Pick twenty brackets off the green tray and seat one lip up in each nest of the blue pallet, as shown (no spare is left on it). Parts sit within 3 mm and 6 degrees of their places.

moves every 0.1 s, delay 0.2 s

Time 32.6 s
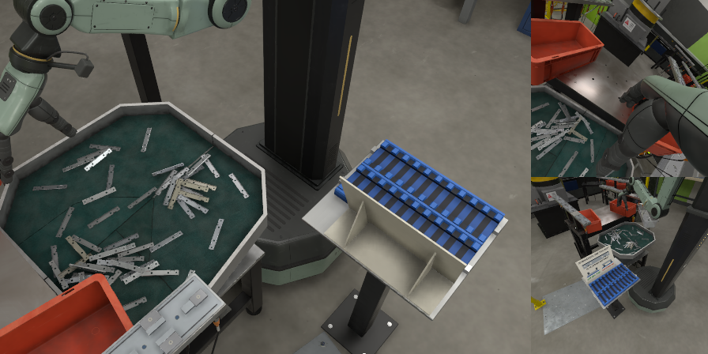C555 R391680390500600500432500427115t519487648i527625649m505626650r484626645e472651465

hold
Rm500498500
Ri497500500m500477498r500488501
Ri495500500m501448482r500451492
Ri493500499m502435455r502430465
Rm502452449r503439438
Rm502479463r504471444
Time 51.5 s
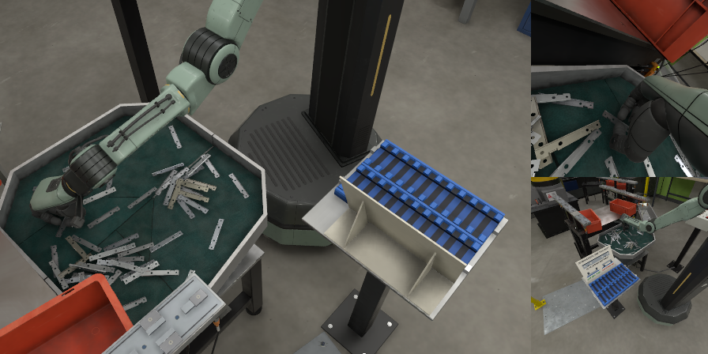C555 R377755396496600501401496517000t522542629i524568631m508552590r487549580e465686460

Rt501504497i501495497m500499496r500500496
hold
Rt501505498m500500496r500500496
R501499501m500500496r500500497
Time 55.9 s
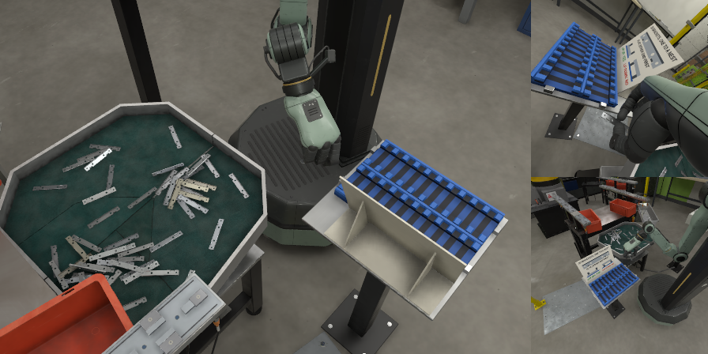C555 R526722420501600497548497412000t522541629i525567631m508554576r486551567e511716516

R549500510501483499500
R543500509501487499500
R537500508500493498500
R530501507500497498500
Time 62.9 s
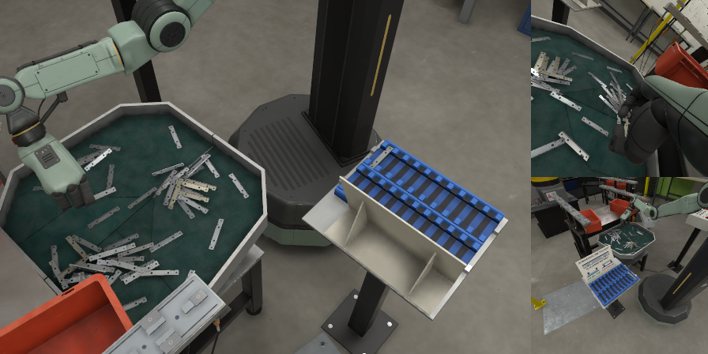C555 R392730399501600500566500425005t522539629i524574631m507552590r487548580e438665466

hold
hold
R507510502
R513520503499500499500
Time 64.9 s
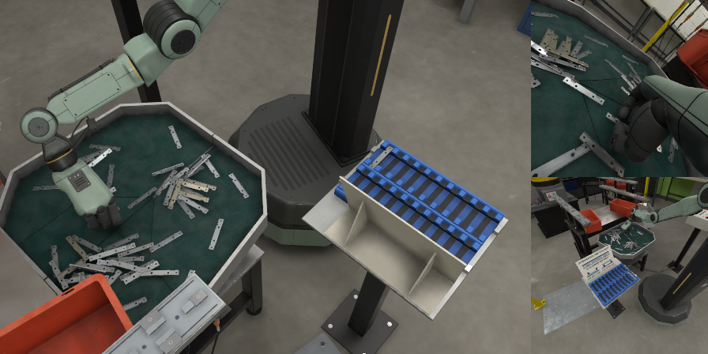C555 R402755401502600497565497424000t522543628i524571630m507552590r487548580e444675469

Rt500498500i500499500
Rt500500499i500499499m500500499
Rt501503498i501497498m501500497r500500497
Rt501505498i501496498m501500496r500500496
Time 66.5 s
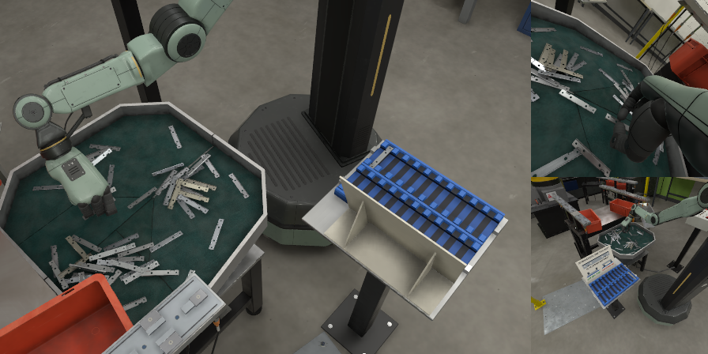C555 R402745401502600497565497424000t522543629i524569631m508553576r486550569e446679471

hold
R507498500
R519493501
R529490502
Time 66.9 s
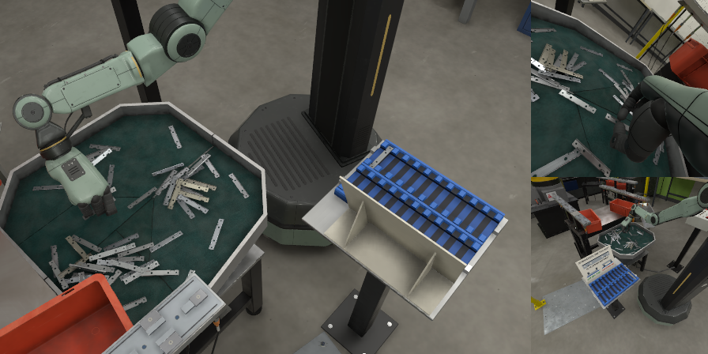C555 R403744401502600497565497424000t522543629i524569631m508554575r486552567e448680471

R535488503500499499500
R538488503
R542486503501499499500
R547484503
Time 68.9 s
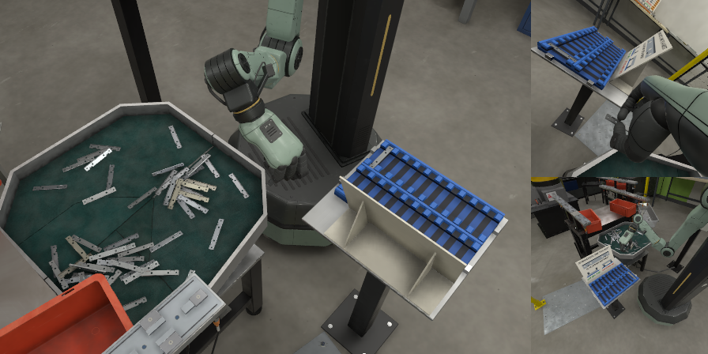C555 R507723410504600500571497430000t522543629i524569631m508554575r486552567e503713495

R552498501
R550500500501499499500
R544504499
R536509499
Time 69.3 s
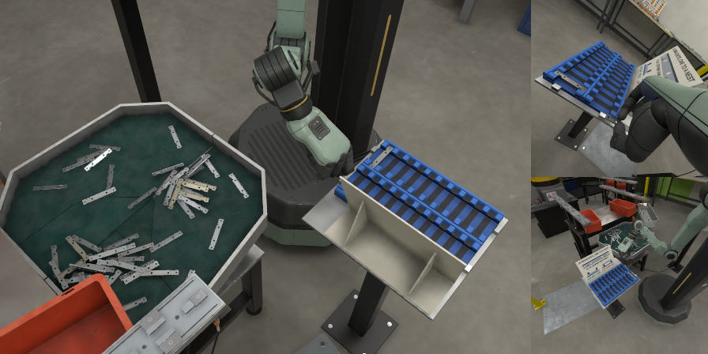C555 R531722412505600501573497431000t522543629i524569631m508554575r486552567e509714498

R527513499
R519515499500500498500
R510511499
hold
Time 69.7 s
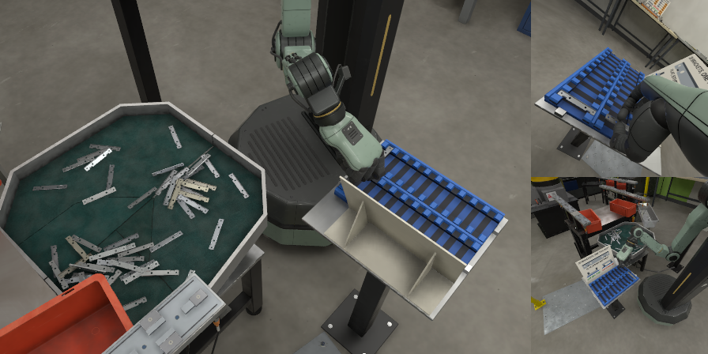C555 R546727412506600502573498432000t522543629i524569631m508554575r486552567e512715501

hold
hold
hold
R500504500
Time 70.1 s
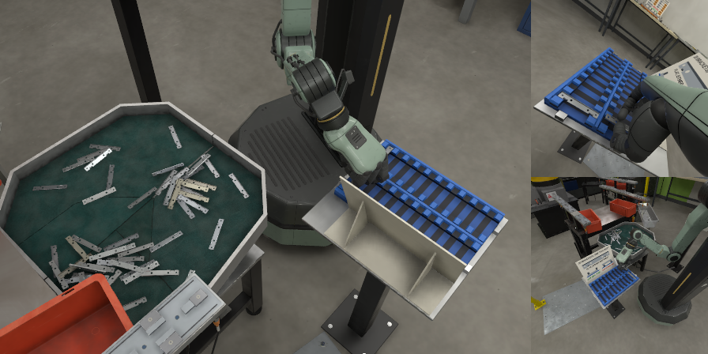C555 R547728411506600502573497432000t522543629i524569631m508554575r486552567e512715502

R499508500500501499500
R499508500
R500506500
R500504501
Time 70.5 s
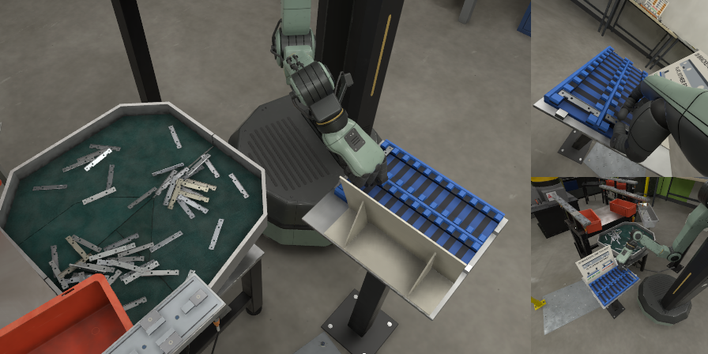C555 R547731411507600502572496431000t522543629i524569631m508554575r486552567e512715503

R500503500t502505498i501496498
R500502500t500502499i500499499
Rt500499500i500501500
hold
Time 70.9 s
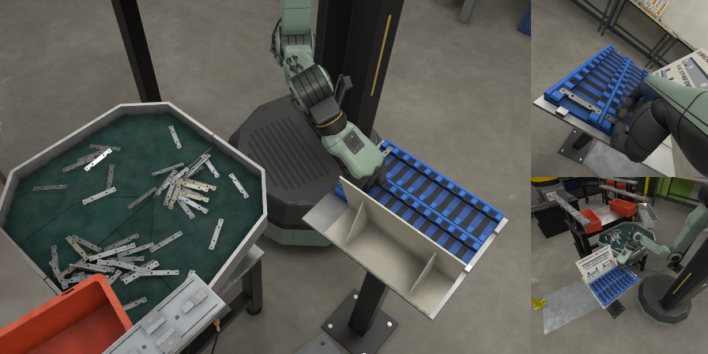C555 R547732411507600502572496431000t522543629i524569631m508554575r486552567e512715504

Rt500498500i500501500
Rt500498500i500502500
Rt500497500i499504500m500499504r500498503
Rt500498500m500498508r500497507
Rm500499510r500497508
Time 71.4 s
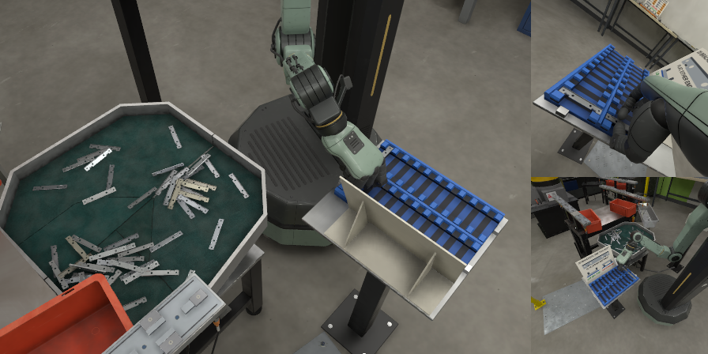C555 R547733411507600502572496431002t522541629i524570631m508554575r486552567e512715504

Rm500499508r500498508
R500500500m500500506r500499506
Rm500500503r500500504
Rm500501503
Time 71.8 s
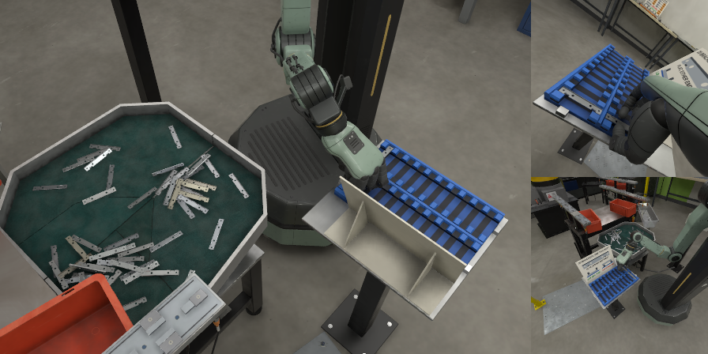C555 R547733411507600502572496431004t522539629i524574631m508552586r487548577e512715504

hold
hold
R500494500
R499488500500500501500t500499500
R491482500499500504500
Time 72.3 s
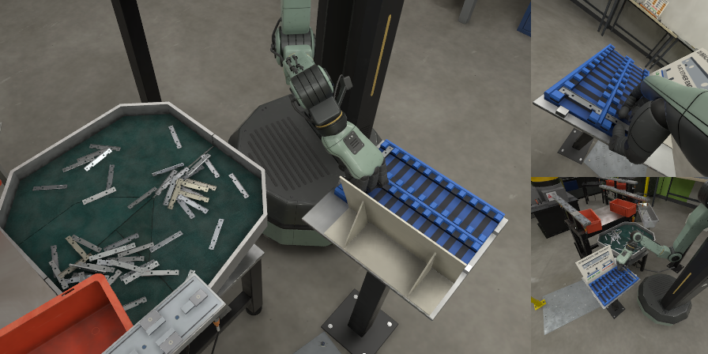C555 R547732412507600502572496431005t522539629i524574631m508553590r487548579e512715504

R481478501498501507500
R468482501499501505500
R456489500500501502500
R449496496500502500500
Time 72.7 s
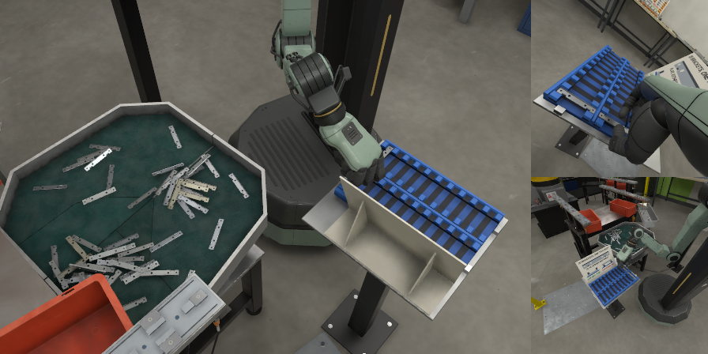C555 R542725411502600500572499431006t522538629i524574631m508553590r487548579e512715501

R447500492500502500500
R446502488501502501500
R447503485501503501500
R448504484501503501500
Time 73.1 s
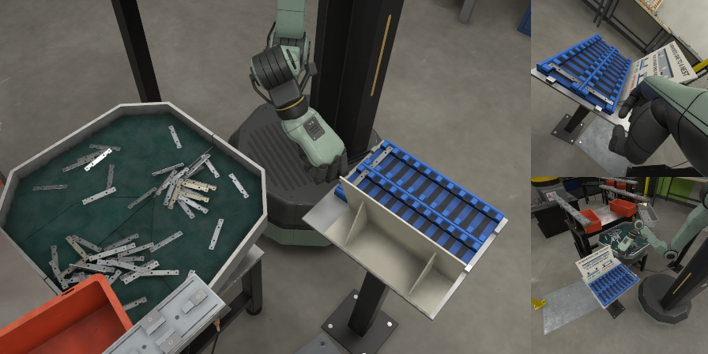C555 R521722410501600499570499429006t522538629i524574631m508553590r487548579e508714498

R447504483500503501500
R448504482500503501500
R449505482500503501500
R449507482500503501500
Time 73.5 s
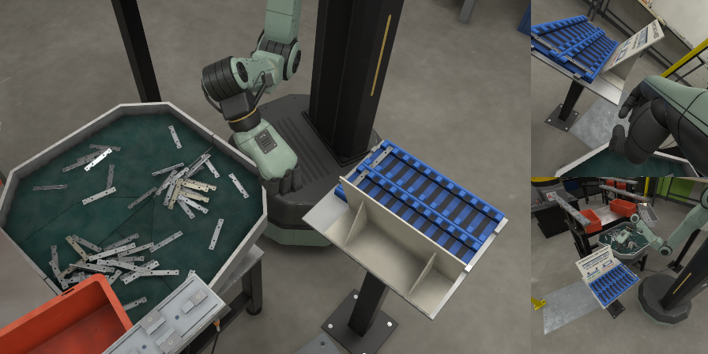C555 R495724401501600500567499426006t522538629i524574631m508553590r487548579e498711487

R449508482500503501500
R449510482499503501500
R449512482499503501500
R450514482500503501500
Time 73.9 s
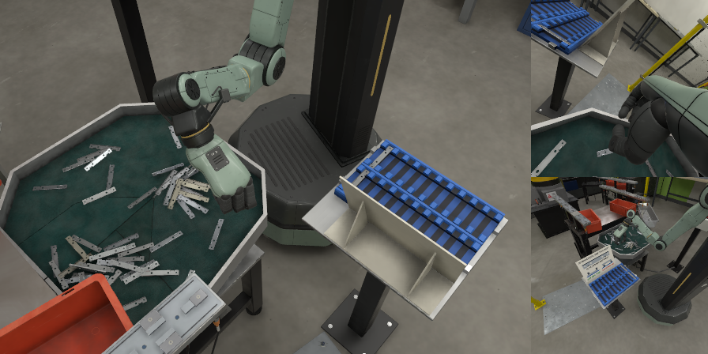C555 R475727394501600501564500423006t522538629i524574631m508553590r487548579e490707480

R451515482500503501500
R453516483499502501500
R455516484499502501500
R460515486499502501500
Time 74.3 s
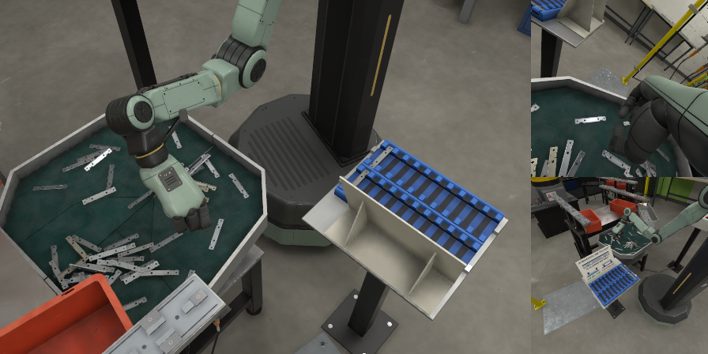C555 R450734385501600501561500420006t522538629i524574631m508553590r487548579e475698470

R466513488499502502500
R473510490
R480507493
R489504496
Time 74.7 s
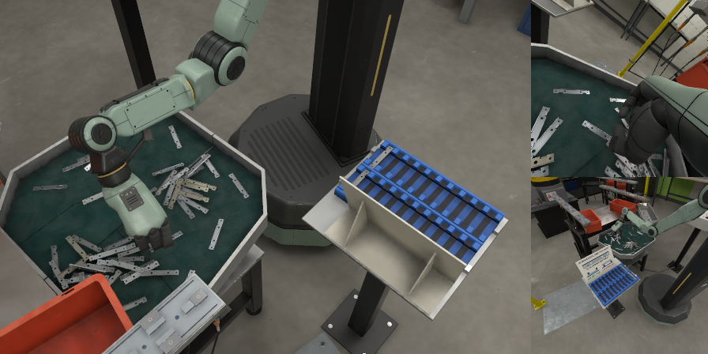C555 R435740379501600501559500419006t522538629i524574631m508553590r487548579e468691466

hold
hold
hold
R508506505499500499500
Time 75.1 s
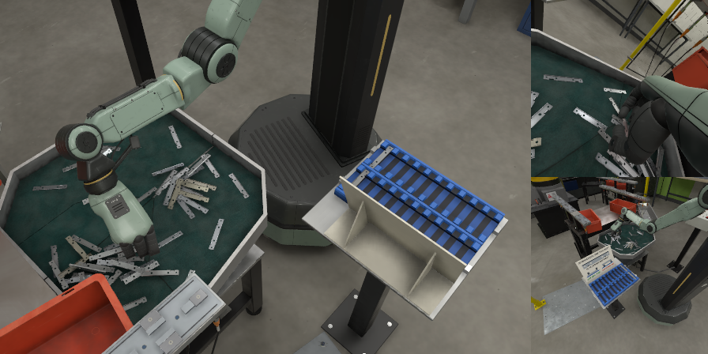C555 R429742377500600500559500419006t522538629i524574631m508553590r487548579e464687463

R515513510
R518517513499500499500
R518517512
R514518509499500499500
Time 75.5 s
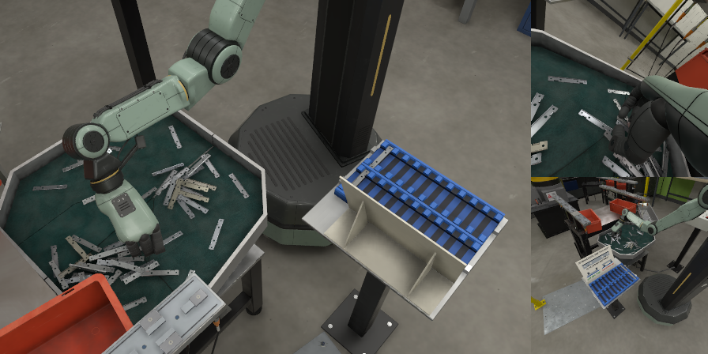C555 R432745379501600499558499419006t522538629i524574631m508553590r487548579e467691466

R508517505499500499500
R503514503
R502511502
R501506500
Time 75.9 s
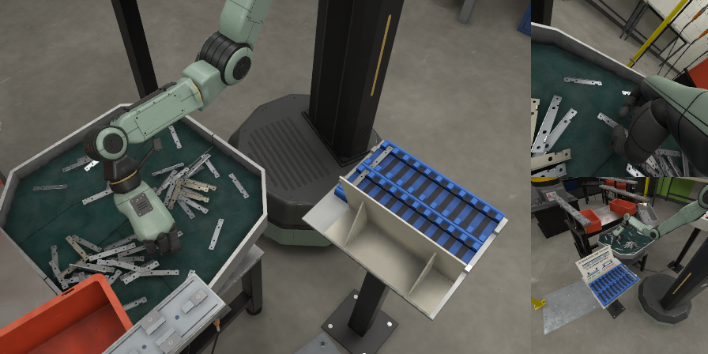C555 R438753383502600498558497419006t522538629i524574631m508553590r487548579e472697472

Ri500501500
Rt501500500
Rt500502500i500498500
Rt500505500i500495500
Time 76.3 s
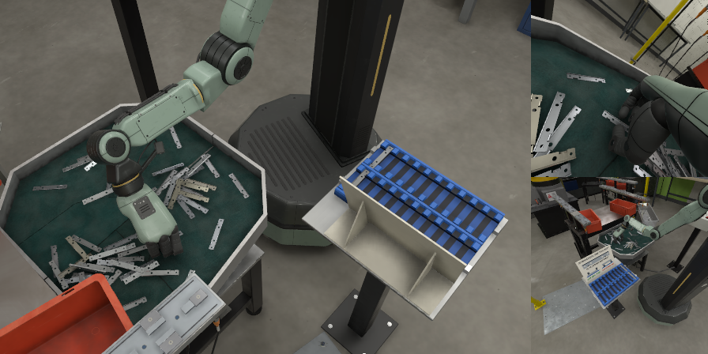C555 R439755384502600497558497419006t522538629i524574630m508553590r487548579e472697472

hold
Ri500495500
Rt500503500i500496500
Rt500498500i500500501
Rt501501499i501498499m500500499r500500499
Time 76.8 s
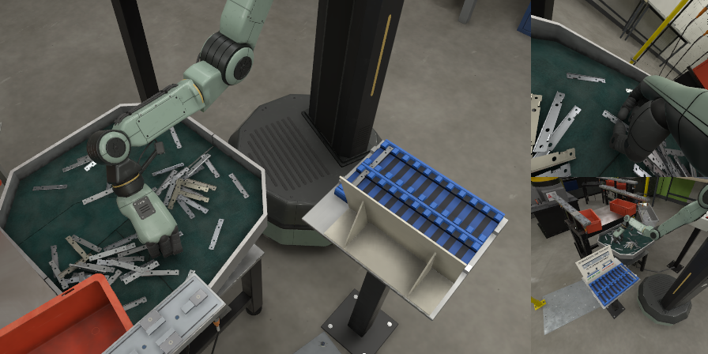C555 R439755384502600497558497419000t522542629i524569630m508553590r487548579e472697471

R500502501t501503498i501496498m500499496r500500496
Rt501504498
R501499500i500495498m500500496r500500496
R503496499t501505498m500500496r500500497
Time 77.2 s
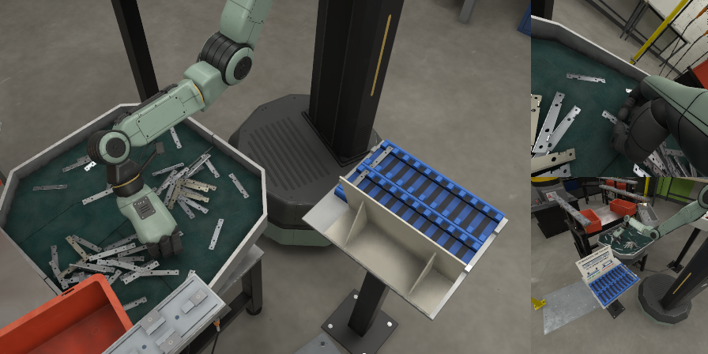C555 R439755384502600497558497419000t522542628i525568630m508552587r487549577e472697472

R504494498t501506498i501494498m500500496r500500497
R505493498m500500496r500501497
R504489498
R502485499t501507497m500500496r500501497
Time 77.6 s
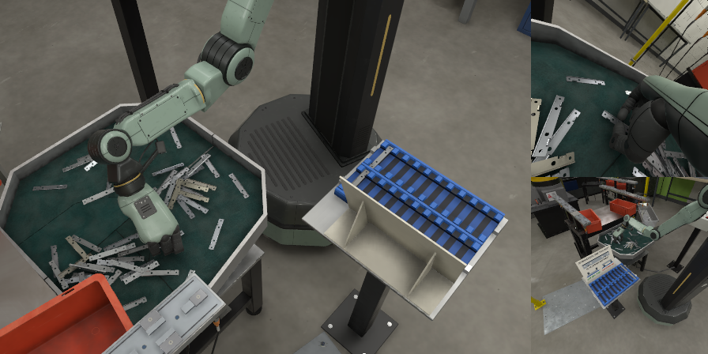C555 R440754383502600498558497419000t522542629i524568631m508552583r487549574e473697472

R501482499
R501481499m500500497r500501497
R501488500m500501498
hold
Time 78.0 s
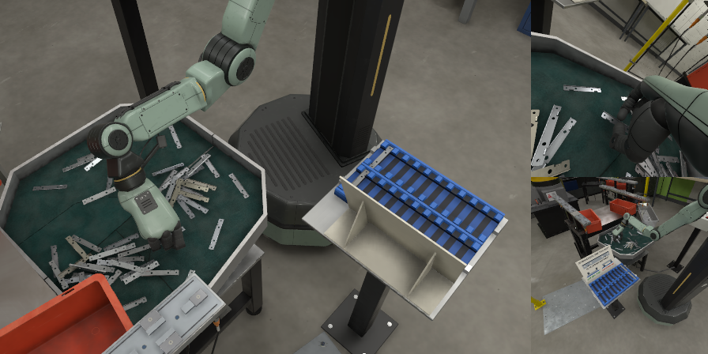C555 R441747383502600497558497419000t522542629i525568631m508552578r487550570e473698471

R500500500m500502498r500501499
hold
hold
hold
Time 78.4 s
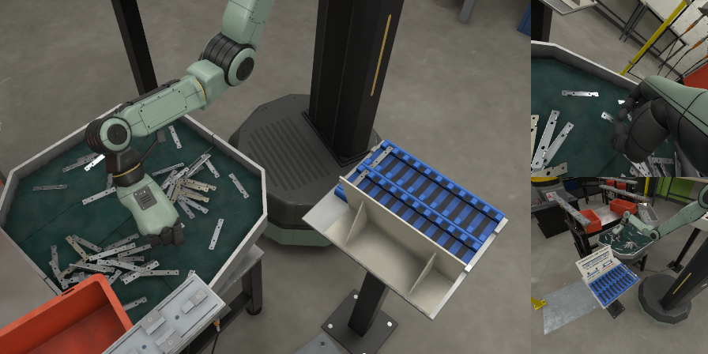C555 R441744383502600497558497419000t522542629i525568631m508554576r486551568e473697471

R512494504
R525488509
R535483512500499500500
R540480514500498500500
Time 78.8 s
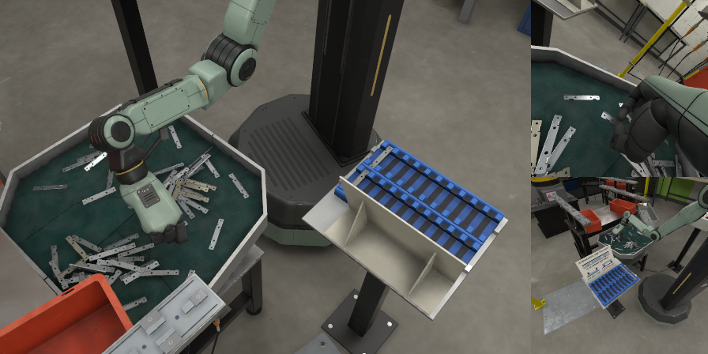C555 R447741384502600497558497419000t522542629i525568631m508555575r486551568e477700474

R543480515500498499500
R546481516501498499500
R548482516501498499500
R548483516501497499500
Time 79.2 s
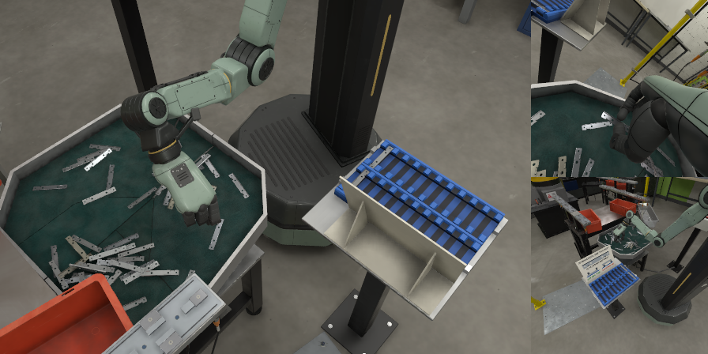C555 R463734390502600497560496420000t522542629i525568631m508555575r486551568e484705479

R548486517501497499500
R549489517500498499500
R550491517500498499500
R550493517501497498500
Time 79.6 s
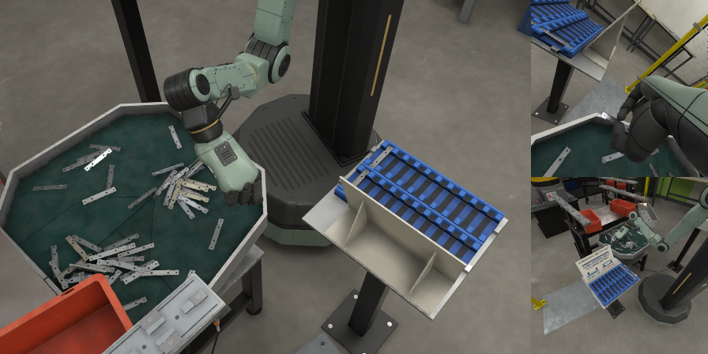C555 R484726398502600497563497422000t522542629i525568631m508555575r486551568e494710486

R550495516501497498500
R550496516501497499500
R551496516500497499500
R551497515500498499500
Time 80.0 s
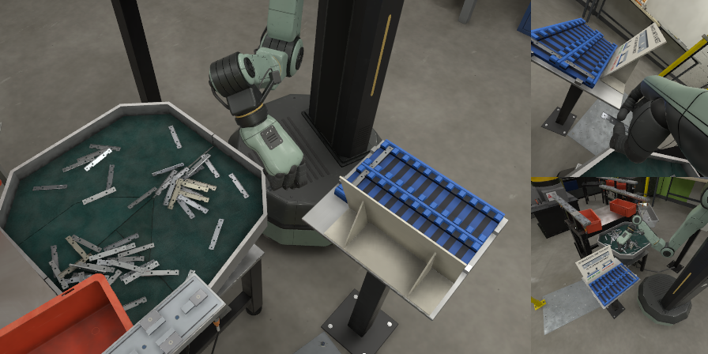C555 R510723407502600498566497425000t522542629i525568631m508555575r486551568e505714496

R551498515500498499500
R551499514500497499500
R551499512
R551499512500498499500
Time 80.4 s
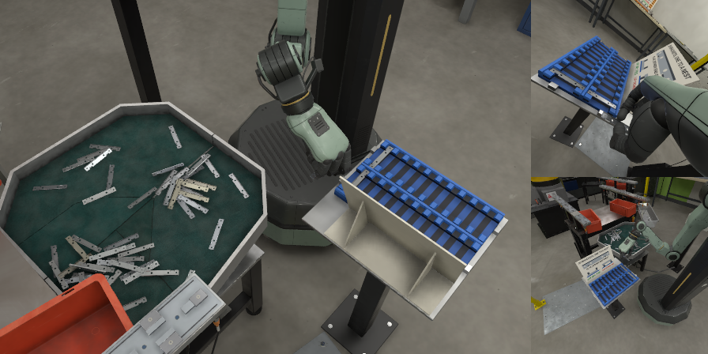C555 R530722413502600498568497427000t522542629i525568631m508555575r486551568e509715502

R549500511500498498500
R546501510500498498500
R540506508
R533511507500499499500
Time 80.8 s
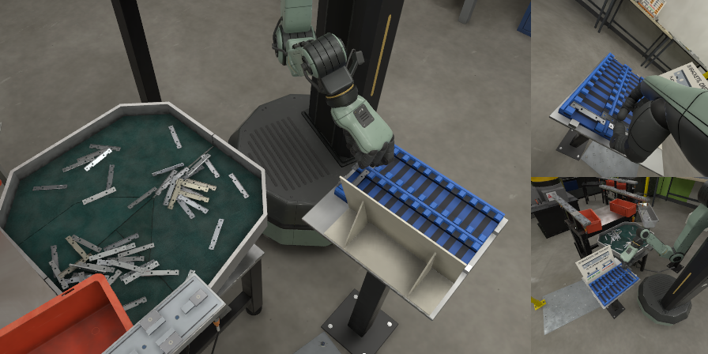C555 R552722419503600498570497429000t522542629i525568631m508555575r486551568e513716506

R525514505
R517514503
R508508502500500499500
hold
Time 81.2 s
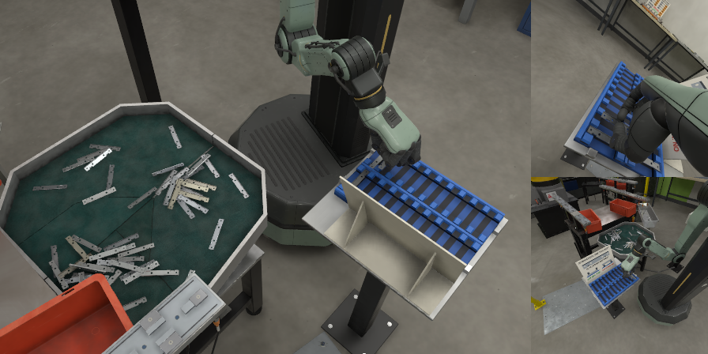C555 R565727422503600499571497430000t522542629i525568631m508555575r486551568e514716509

hold
hold
R500505499500501500500
R500509500499502500500
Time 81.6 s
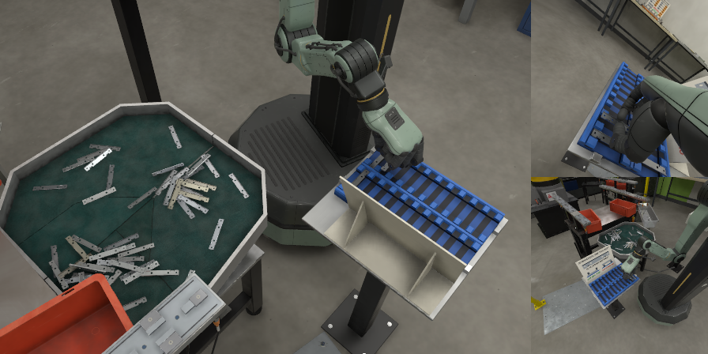C555 R567728422504600499571496430000t522542629i525568631m508555575r486551568e514716510

R500508500
R499506500
R500504499
R500503500500500501500t501505498i500496498
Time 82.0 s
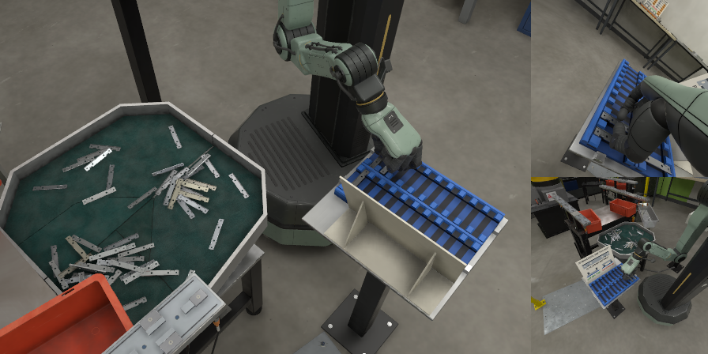C555 R567731422504600498570496429000t522542629i525568631m508555575r486551568e513716512

Rt500502499i500499499
R500502500t500499500i500501500
hold
Rt500498500i500501500
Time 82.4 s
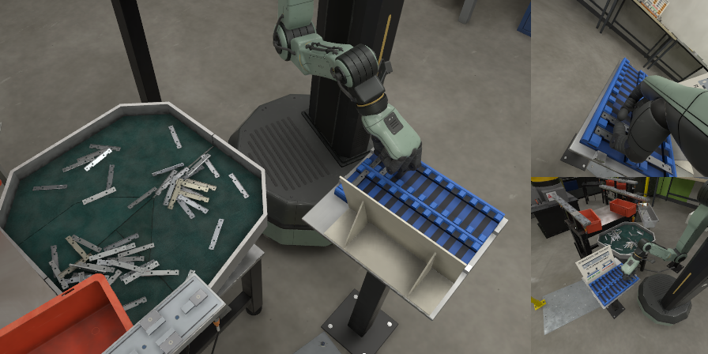C555 R567732422503600498570497429000t522542629i524568631m508555575r486551568e513716512

Rt500497501i500502500
Rt500495501i500503500
Rt500494501i500503500
Rt500494501
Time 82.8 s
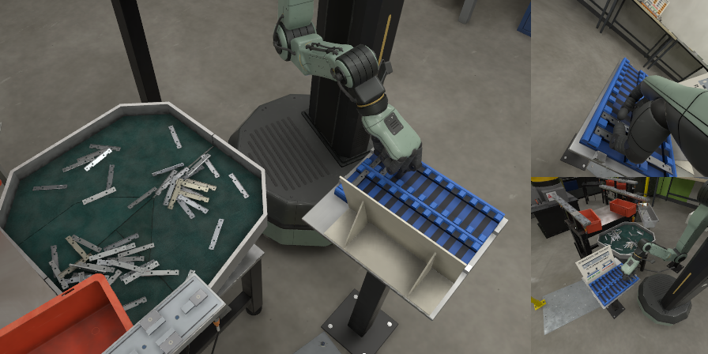C555 R567732422503600498570497429001t522541628i525570631m508555575r486551568e513716512

Rt500494502
hold
Rt500495502
Rt500495502
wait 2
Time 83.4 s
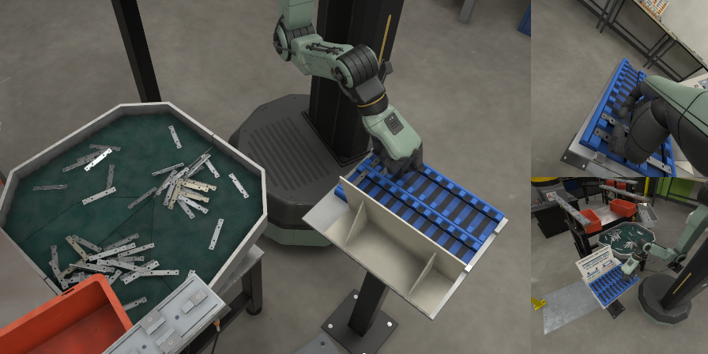C555 R567732422503600498570497429007t522537628i525572631m508555575r486551568e513716512

R499497502
R497491502t500497501i499502499m500498514r500497512
R491483500501500501500
R482478499502500503500t500505499m500500508r500499507
R468482498m500500503r500500503
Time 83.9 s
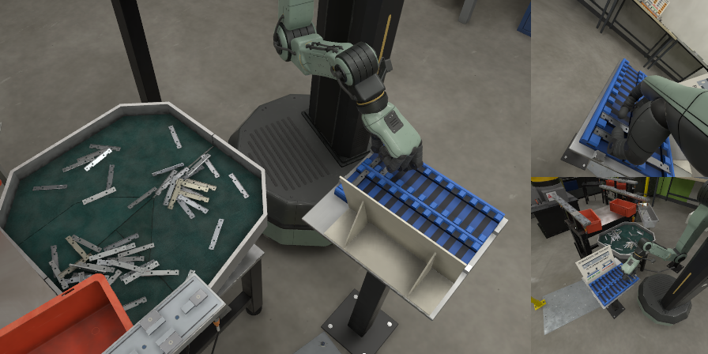C555 R566730422503600498570497429010t522534630i524572631m508554578r487550570e513716511

R457488496m500500502
R451494497
R448499497
R447501496
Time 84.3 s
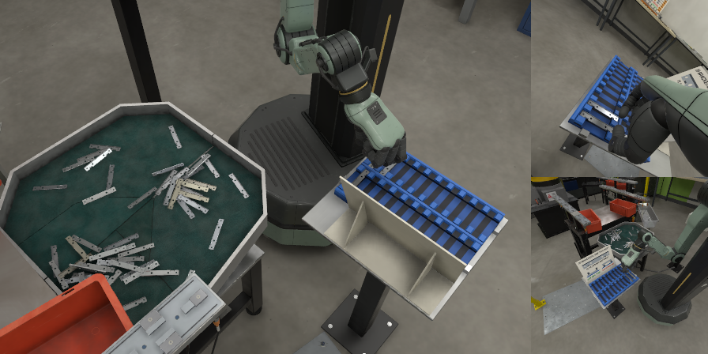C555 R550722421501600499570499429006t522538629i524574630m508552589r487548579e512716508

R447501495
R447502495
R447503495
R447503494
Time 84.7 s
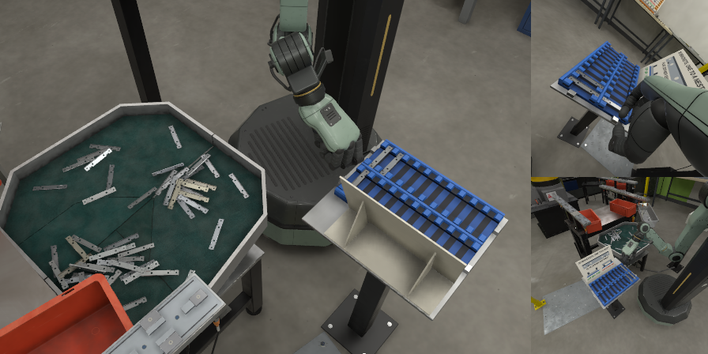C555 R530722419501600499570499429006t522538629i524574630m508552590r487548580e510716507

R447503494
R447503494
R447503494
R447503494
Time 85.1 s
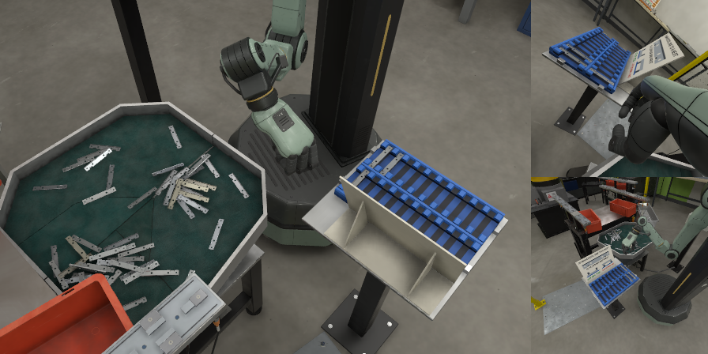C555 R506724416501600499570499429006t522538629i524574630m508552590r487548580e506715502

R447504494
R447505494
R448506494
R448508494
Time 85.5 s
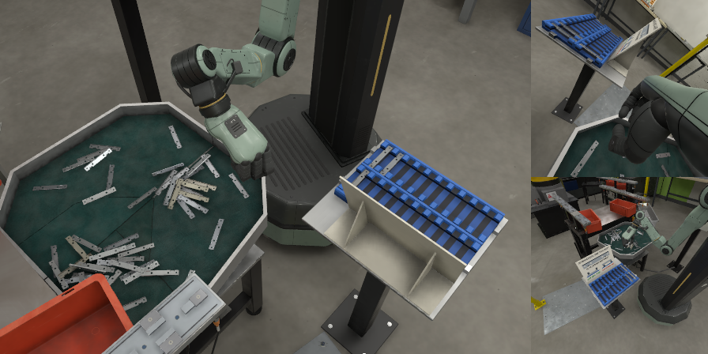C555 R480726413501600499570499429006t522538629i524574630m508552590r487548580e494712492

R448509494
R449510494
R449511495
R449513495500499501500
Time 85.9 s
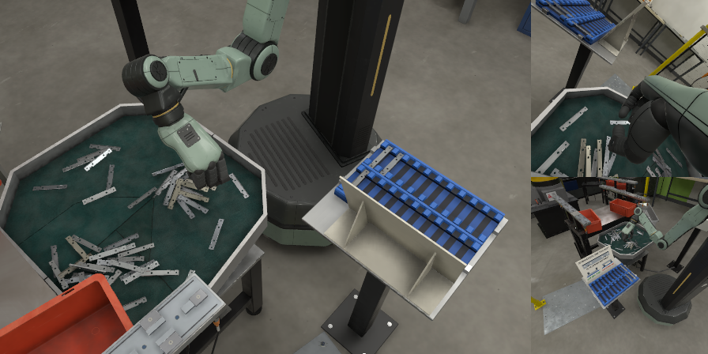C555 R459729411501600500570499429006t522538629i524574630m508552590r487548580e485708487

R450514494
R452514494
R454513495
R460511496
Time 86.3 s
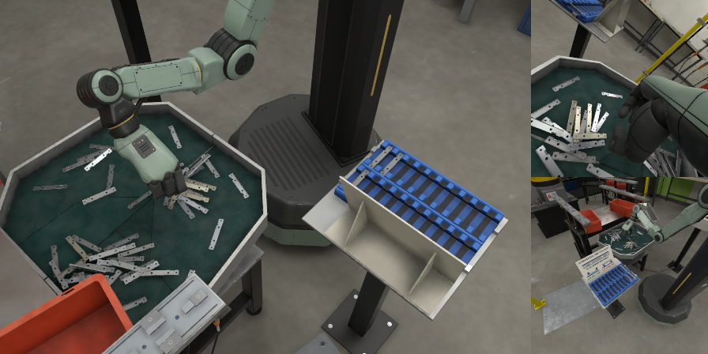C555 R437734408502600500571499429006t522538629i524574630m508552590r487548580e472701481

R466509496
R472508496
R479506497
R488503499
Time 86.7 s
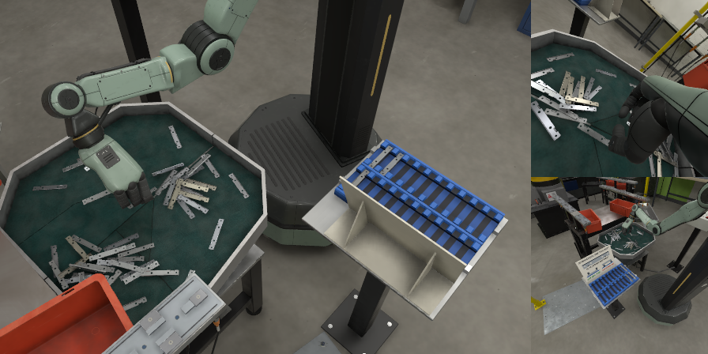C555 R417740406501600500571499429006t522538629i524574630m508552590r487548580e457691475

hold
hold
hold
R507507505
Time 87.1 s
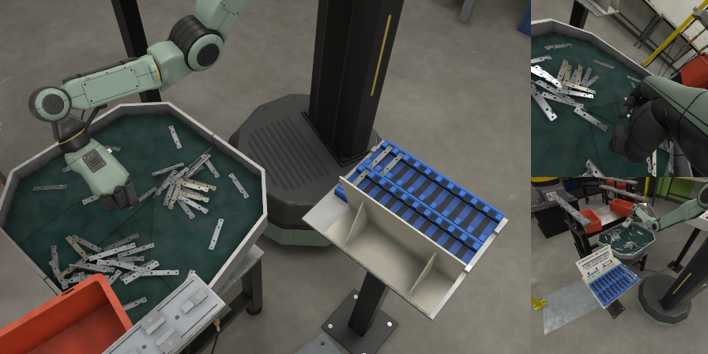C555 R412741405501600500571499429006t522538629i524574630m508552590r487548580e455689475

R514513511499500500500
R516516515499500499500
R515517515499500499500
R511518511499500499500
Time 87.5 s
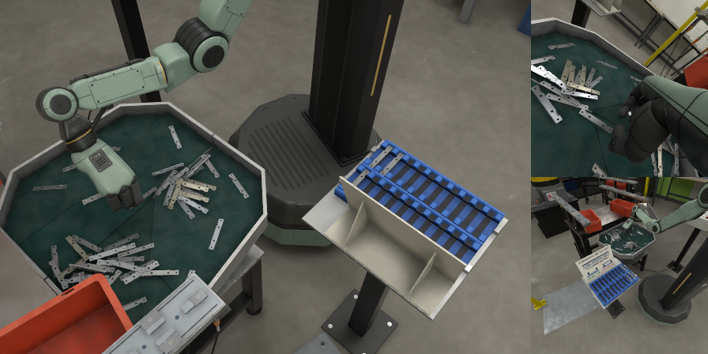C555 R416744408500600499571499429006t522538629i524574630m508552590r487548580e459692477

R507518506499500499500
R504515503
R502510502
R500505501
